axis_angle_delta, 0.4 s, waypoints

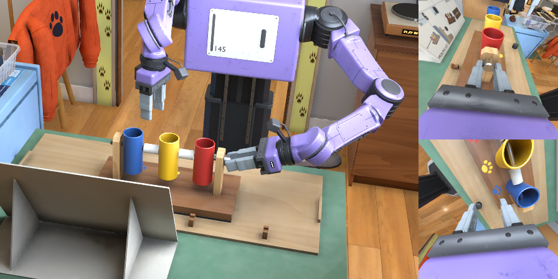R 474 -192 196, 1 0 -100, 95 -32 1, 52. L 569 29 132, -5 -93 -38, -100 5 0, 27. Base. Camera 1998 94 1066, -85 -7 -52, -13 99 7

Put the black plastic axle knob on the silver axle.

right position: -8.3 -5.5 -12.7; rotation: -0.02 0.07 -1.00 13.8
left position: 0.0 0.0 0.0; rotation: -0.13 0.01 -0.99 0.1; gripper: 1.7
base: 0.0 0.0 0.0
